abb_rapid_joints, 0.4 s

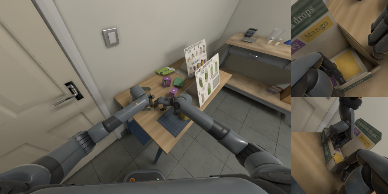R joints 16 44 -34 103 64 -43 -24, 559 -127 22, 13 18 -97, 56 80 22, 31, tips 16 25 124, 26 77 126, 6 68 124, -14 68 121. L joints 34 15 -48 87 19 -85 59, 561 8 23, -29 -4 -96, -95 -7 29, 2, tips 11 -32 123, 24 -55 122, 6 -45 63, -14 -43 57. Torso joints 686. Base. Camera 127 -3 639, 66 -3 -75, -4 -100 0
T_ROB_R: MoveAbsJ [16.4,44.0,-34.5,103.3,63.9,-42.8,-24.5], vmax, fine, tool0;
T_ROB_R: g_MoveTo 31.0;
T_ROB_R: Set_thumb [16.4,24.9,123.7];
T_ROB_R: Set_index [26.2,76.8,125.7];
T_ROB_R: Set_middle [5.6,67.9,124.4];
T_ROB_R: Set_ring [-14.5,68.3,121.0];
T_ROB_L: MoveAbsJ [34.3,15.3,-48.1,86.8,19.0,-85.5,59.4], vmax, fine, tool0;
T_ROB_L: g_MoveTo 1.6;
T_ROB_L: Set_thumb [10.6,-32.0,122.8];
T_ROB_L: Set_index [24.3,-54.8,122.1];
T_ROB_L: Set_middle [5.6,-45.3,63.2];
T_ROB_L: Set_ring [-13.5,-42.6,56.7];
Set_torso [685.7];
Set_base [0.0,0.0,0.0];

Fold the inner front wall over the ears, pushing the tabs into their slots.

T_ROB_R: MoveAbsJ [16.4,43.9,-34.6,102.8,64.2,-42.6,-25.0], vmax, fine, tool0;
T_ROB_R: g_MoveTo 31.2;
T_ROB_R: Set_thumb [16.0,21.1,124.2];
T_ROB_R: Set_index [25.1,68.7,124.7];
T_ROB_R: Set_middle [5.6,68.4,124.5];
T_ROB_R: Set_ring [-15.0,69.0,121.1];
T_ROB_L: MoveAbsJ [34.1,15.0,-48.6,85.2,18.9,-84.1,59.3], vmax, fine, tool0;
T_ROB_L: g_MoveTo 0.0;
T_ROB_L: Set_thumb [16.9,-43.2,120.3];
T_ROB_L: Set_index [24.2,-51.7,121.6];
T_ROB_L: Set_middle [5.6,-45.3,63.1];
T_ROB_L: Set_ring [-13.4,-42.8,57.4];
